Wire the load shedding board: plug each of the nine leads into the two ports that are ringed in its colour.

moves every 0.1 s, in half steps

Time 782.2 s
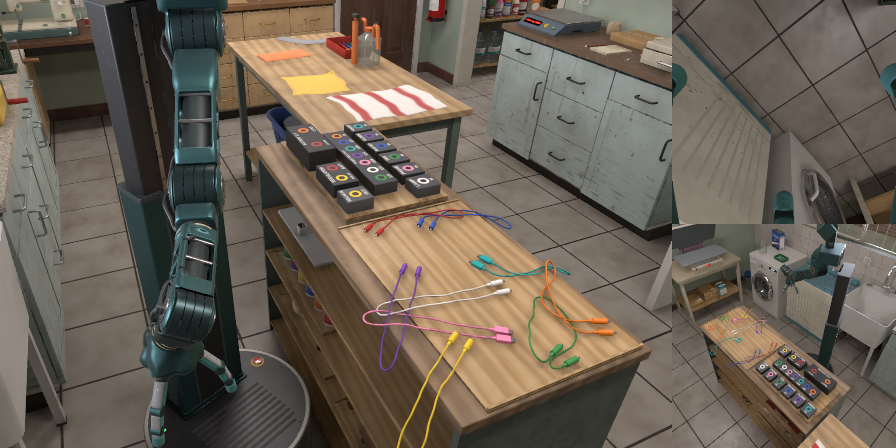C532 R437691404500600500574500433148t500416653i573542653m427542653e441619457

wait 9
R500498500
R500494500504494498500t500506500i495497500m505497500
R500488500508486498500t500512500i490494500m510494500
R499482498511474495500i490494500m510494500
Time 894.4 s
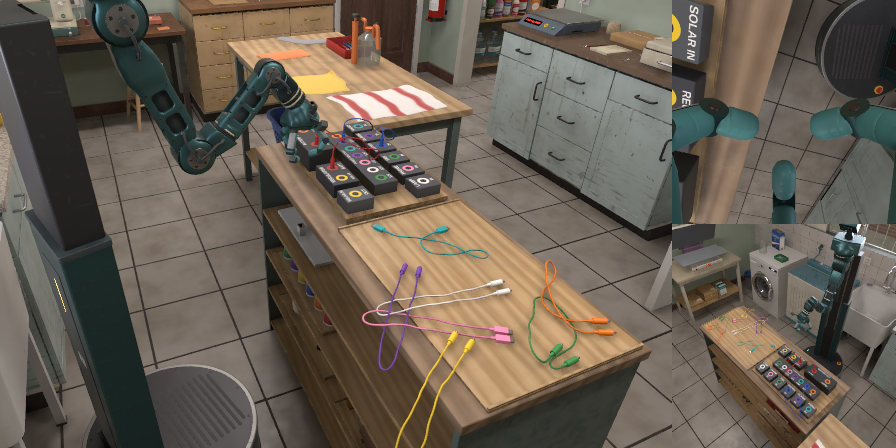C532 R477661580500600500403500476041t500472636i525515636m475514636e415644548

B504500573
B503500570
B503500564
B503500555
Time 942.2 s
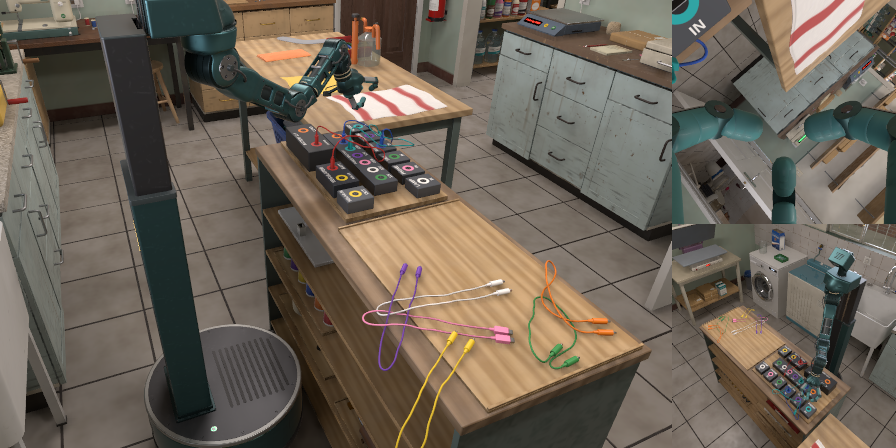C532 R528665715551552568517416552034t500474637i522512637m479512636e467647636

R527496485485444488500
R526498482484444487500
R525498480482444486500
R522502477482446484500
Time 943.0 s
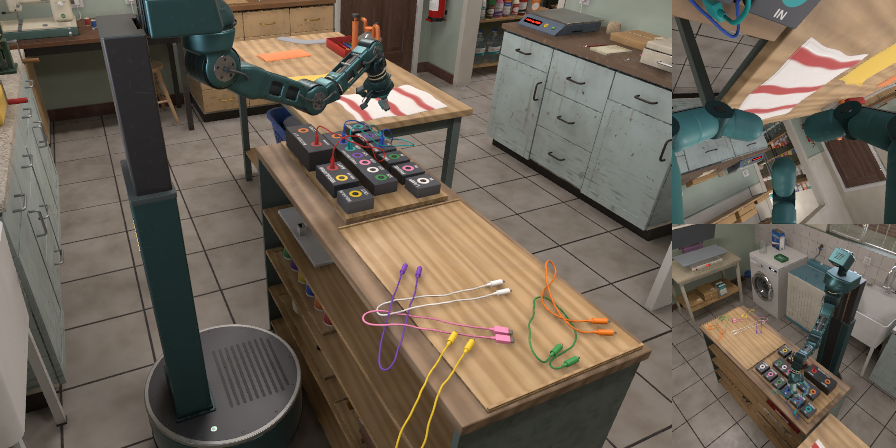C532 R537666706501566575449436557034t500474637i522512637m479512636e482638631

R507514477483446478500
R504516478485446479500
R501516481485448479500
R497518481484448476500
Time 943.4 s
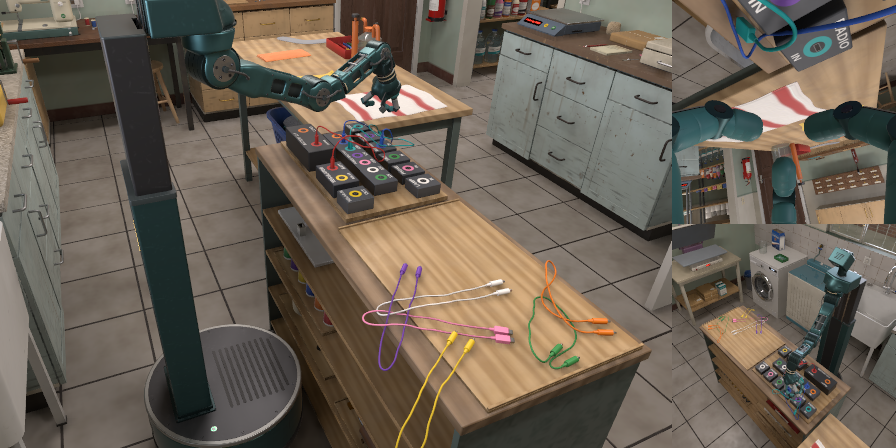C532 R537669702484575564420452537034t500474637i522512637m479512636e485635630

R497518481484446476500
R495520481483446478500
R494520483483448478500
R493522484483448478500
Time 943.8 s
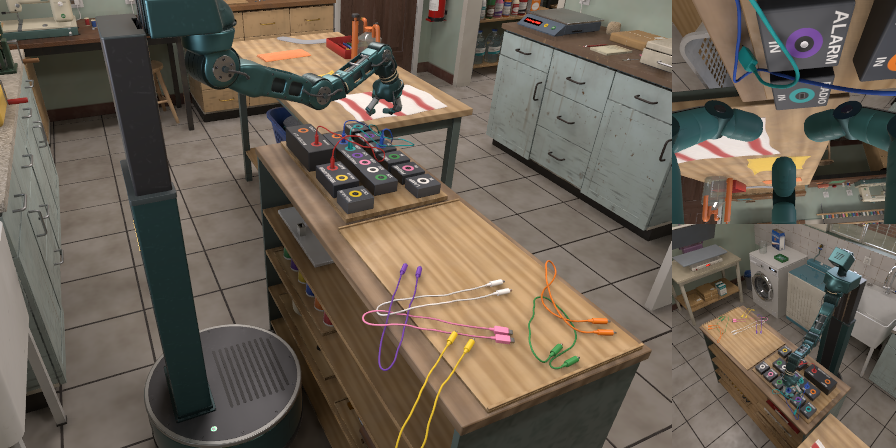C532 R536674697476586545405470506034t500474637i522512637m479512636e485634630

R493522484482448480500
R493526486482446480500
R491530490484448481500
R491528494487458484500
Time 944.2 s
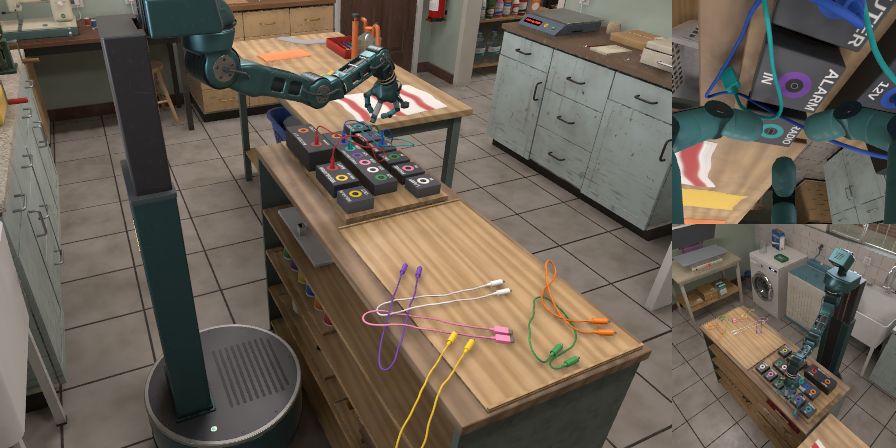C532 R535680693476594523406483471034t500474637i522512637m479512636e484634631

R494522500490470487500
R497514501497484492500
hold
R500500500500500500500
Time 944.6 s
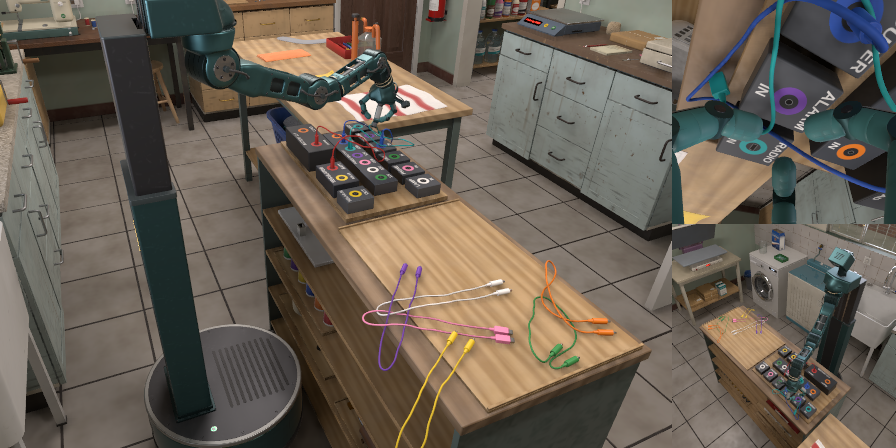C532 R534683693479597516410487458034t500474637i522512637m479512636e483635632

hold
hold
R498512506492488488500t500504500i497499500m502499500
R496522511486476475500t500503499i497499499m502499499
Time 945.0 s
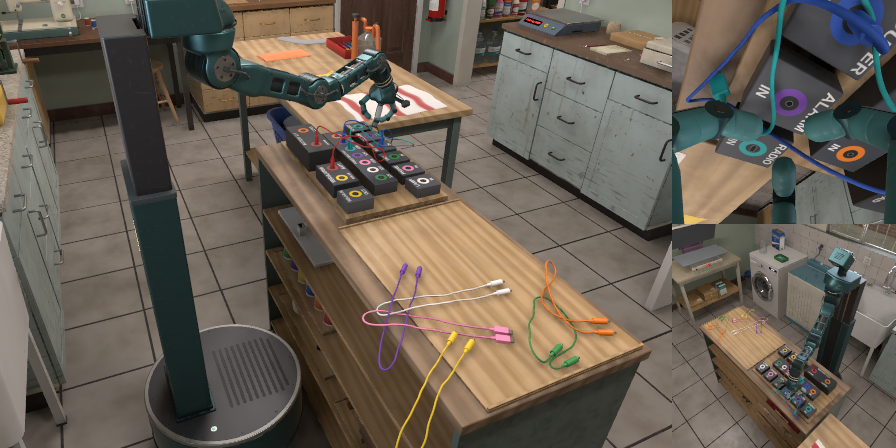C532 R534684694482598512411489455033t500475637i521512637m479512636e482635633

R492528514484474470500t500505498i495497497m505497498
R493528512484476470500t500500499i499500500m501500500
R497532507490484481500t500502499i497499499m502499499
R499538502t500500501i501501501m499500501
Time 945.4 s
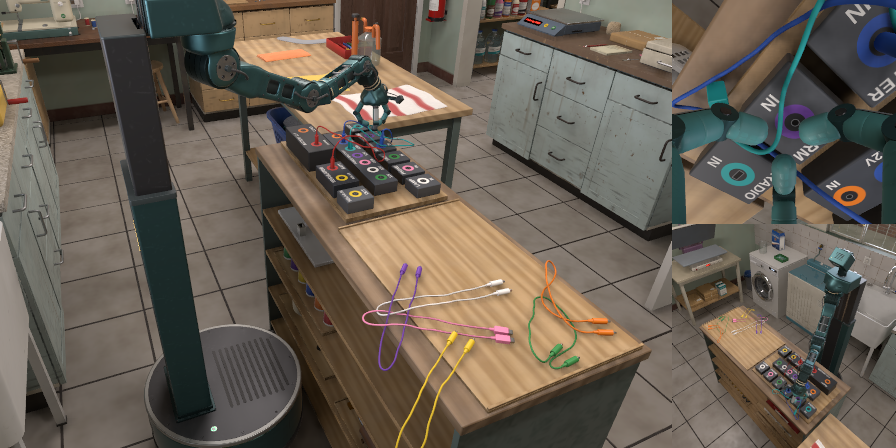C532 R533690696499600501419500442026t500478635i518510635m482511635e476639636

R501534498t500501500i498499499m502499499
R501526498t500501501i499499501m501499501
R500514500t500504501i497498501m503498501
Rt500504501i497498501m503498501
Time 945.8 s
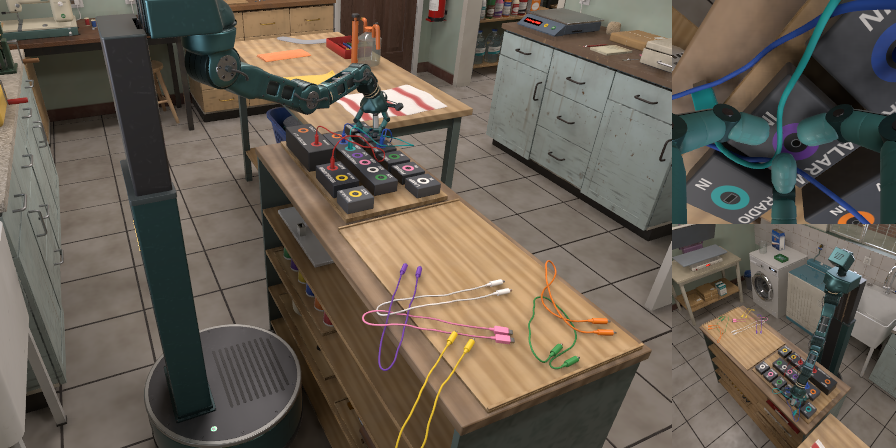C532 R533696696500600500419500441024t500479636i517510636m483510635e476640635

Rt500504500i496498500m503498501
Rt500504500i496498500m504498501
Rt500504500i496498500m504498501
Rt500504500i496498500m504498500
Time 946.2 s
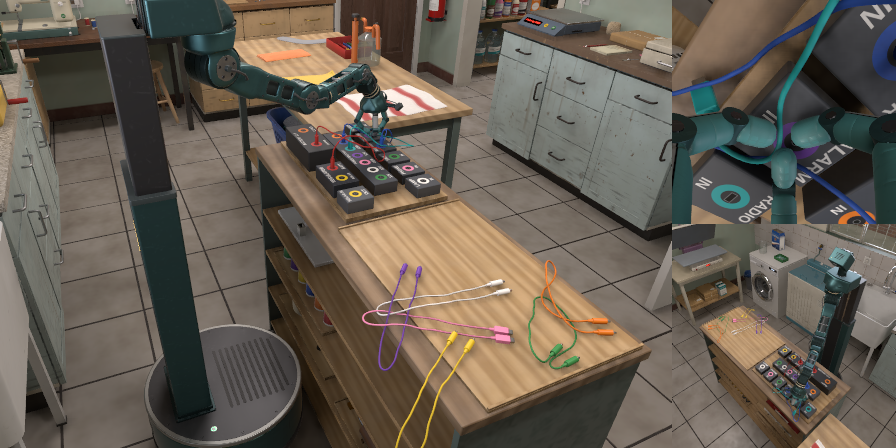C532 R533696696500600501419500441013t500485637i512507636m487508636e476640635

Rt500504500i496498500m504498500
Rt500504500i496498500m504498500
Rt500504500i496498500m504498500
Rt500505500i496497500m504498500
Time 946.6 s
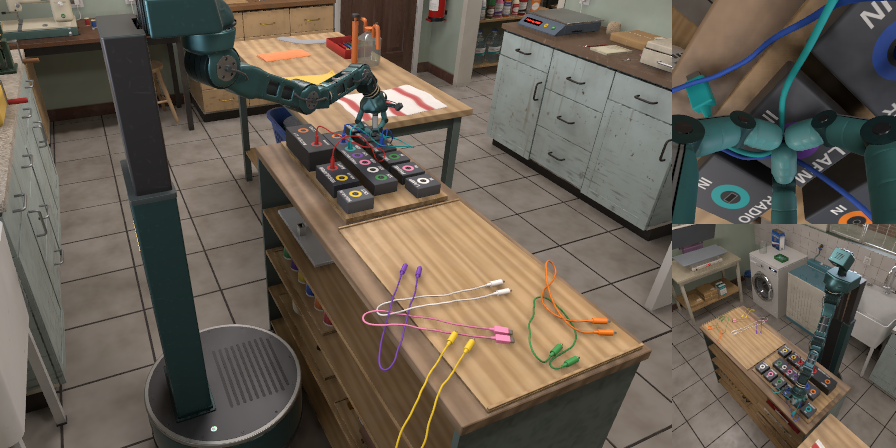C532 R533696696500600501419500441004t500490637i508505637m491505636e476640635

Rt500505500i496497500m504498500
Rt500505500i495497500m504497500
Rt500501499i495497499m501500499
Ri496498498
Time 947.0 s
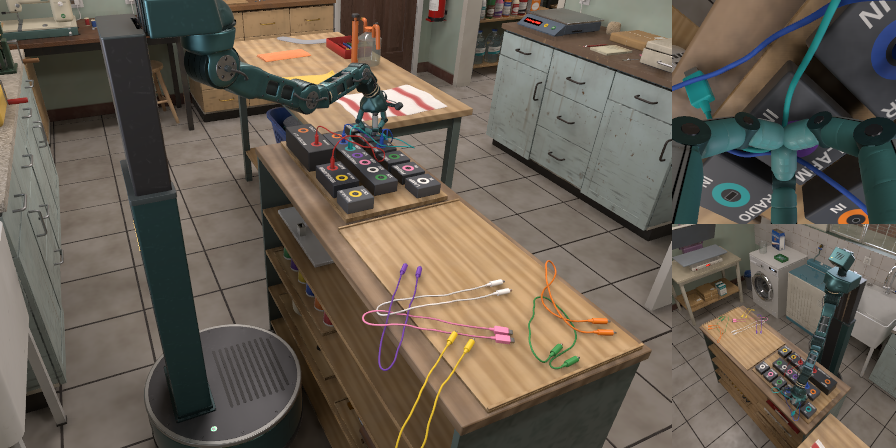C532 R533696696500600501419501441000t500492639i506504639m492504638e476640635

Rt500505497i495497496m504498497
Rt500507496i493496494m507496496
Rt500509495i491495493m508495495
R500502500i491495492
R500496500
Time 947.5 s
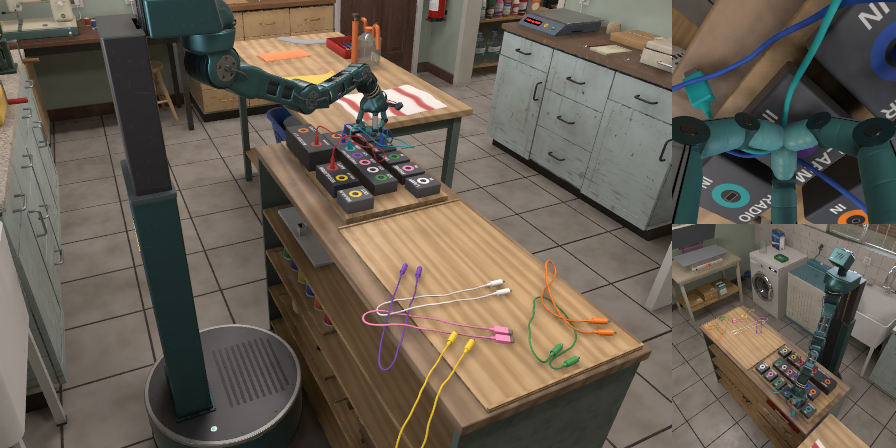C532 R533696696500600501419500441000t500492638i506503638m493504637e476640635

R500488500
R500474500
R500462500
R500452500
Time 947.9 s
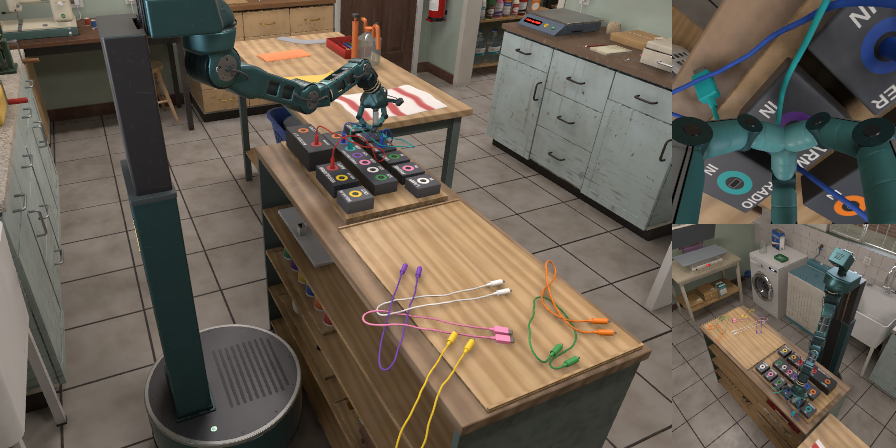C532 R533691696500600501419500441000t500494637i506503638m493504637e476640635

R500450500
R500466500
hold
hold
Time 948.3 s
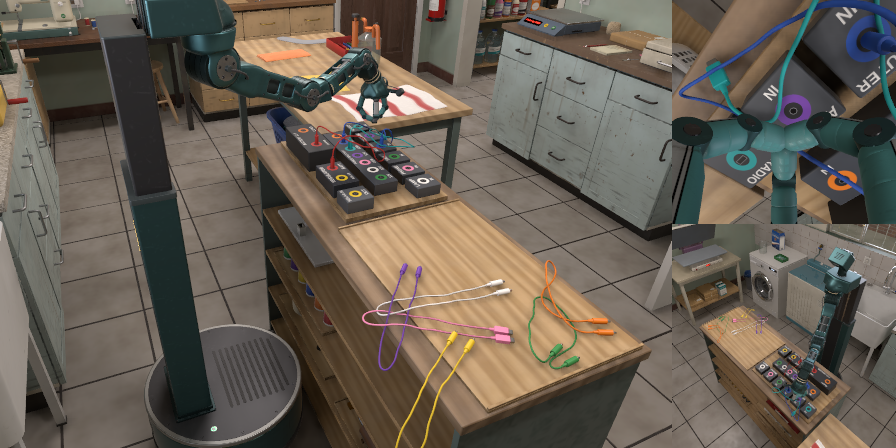C532 R533684696500600501419500441000t500494637i506503638m493504637e476638636

Rt500505497i493496495m505497496
R497498497t500502498i496498497m503499498
R480488479t500497499i501501498m498501499
R465480463t500488500i510506498m491505499
R473486470t500483500i515509499m486508500
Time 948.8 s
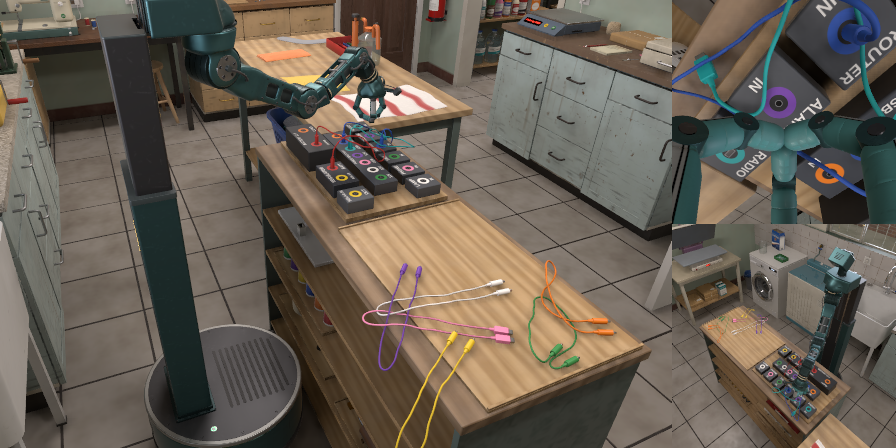C532 R529681691500600501419501441003t500490637i508505637m491505636e474645633

Rt500485500i514508500
hold
Rt500497499
hold
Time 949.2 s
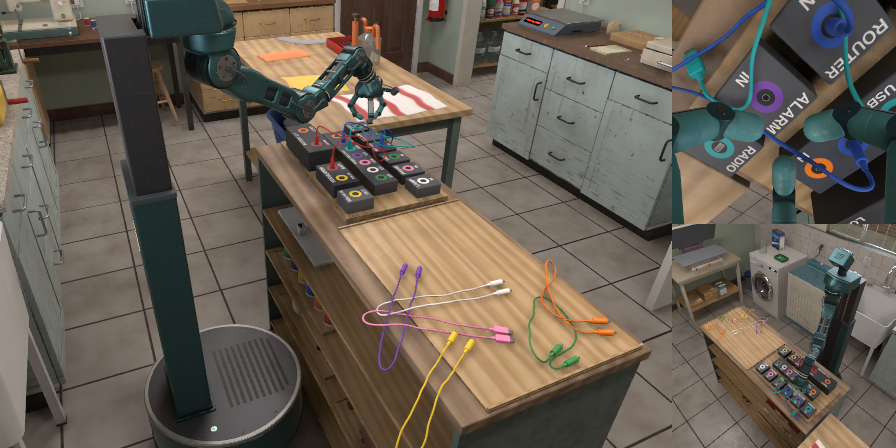C532 R528681690500600501419500441033t500475637i521512637m479512637e473646633

Rt500501500i499500500
R498498499t500501500
hold
R500490494500504500500
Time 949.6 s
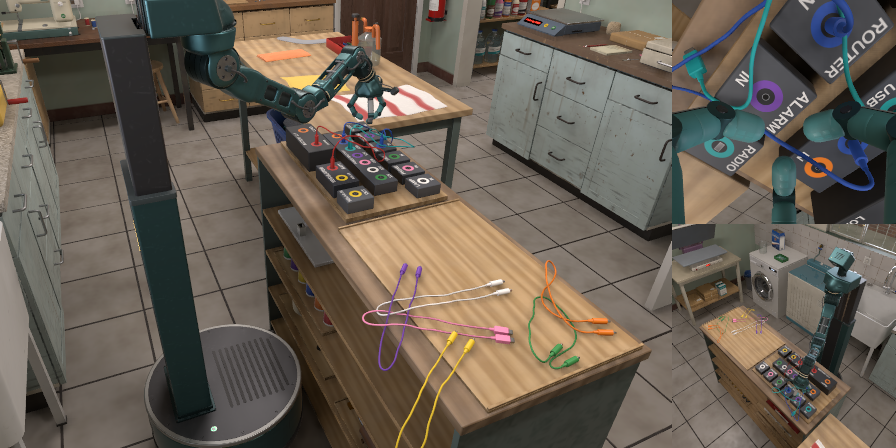C532 R528681690500600501419500441032t500476636i521512637m479512637e473646633

R499472480500512500500
R499470465500516500500
R499488452500518500500
R500506446499518502500
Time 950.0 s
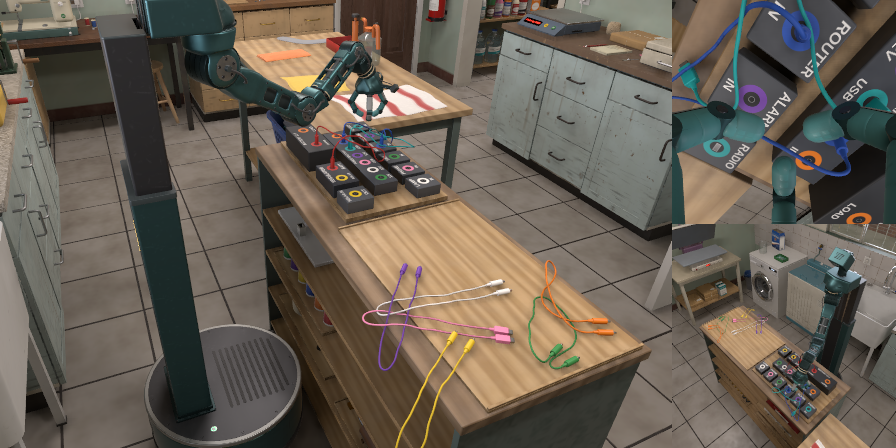C532 R528676685500600501414501448032t500476636i521512637m479512637e473649630

R502512445499518502500
R502512458498514499500
R499508480498506499500
hold
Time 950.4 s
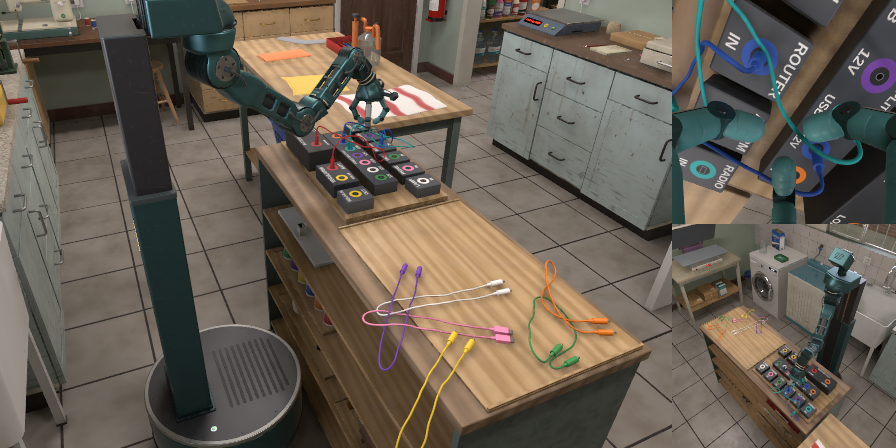C532 R528678675500600501409500459032t500476636i521512637m479512637e472654626

hold
hold
R492520499
R484540496
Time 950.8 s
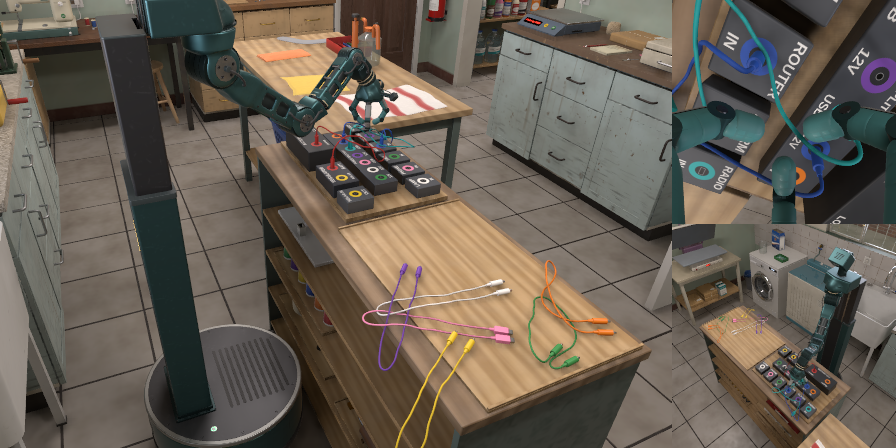C532 R527680675500600500409500459032t500476636i521512637m479512637e471655626

R486552497
R494552500
R497542501
R500528500
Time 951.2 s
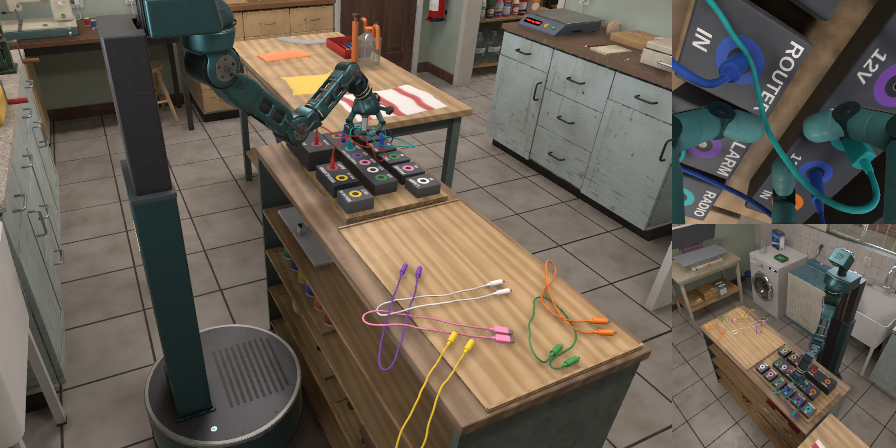C532 R525691674500600500409500459032t500476636i521512637m479512637e468660623

R500514500
hold
R500500500
Rt500502500i497498500m503498500
Rt500505500i495497500m505497500
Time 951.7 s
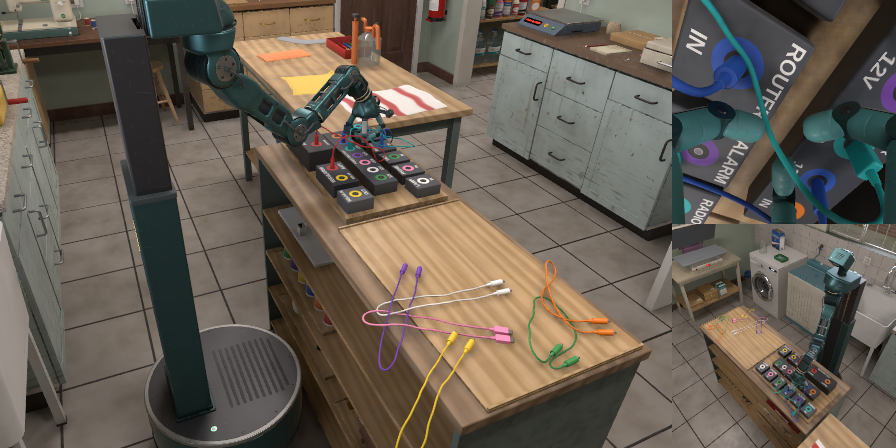C532 R525692674500600500409500459031t500476636i520512637m479512637e468660622

hold
Rt500504500i495497499m505497499
Rt500503500i495497500m505497500
Rt500503500m505497500
